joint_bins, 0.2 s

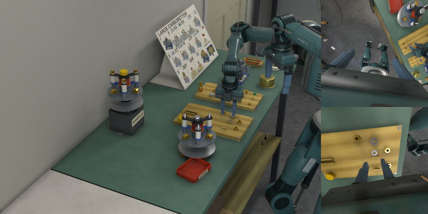R joints 69 65 -84 126 -105 85 8, 349 -250 73, 0 0 -100, -80 60 0, 36. L joints 133 32 -95 107 130 -97 76, 340 93 393, 0 0 -100, 0 -100 0, 110. Torso joints 432. Base. Camera 1136 1393 1198, -24 -82 -52, -96 29 -2

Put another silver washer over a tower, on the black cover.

122 136 125 132 121 121 128 83 128 128 128 128 128 128 128 255 128 128 128 128
